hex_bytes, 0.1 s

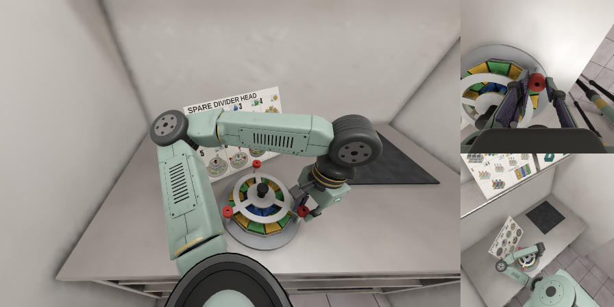R 207 409 207, 0 100 -1, 37 0 -93, 30. Base. Camera 508, 0 68 73, 100 0 0

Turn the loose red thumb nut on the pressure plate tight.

80080080080A7F08CEA05800800800
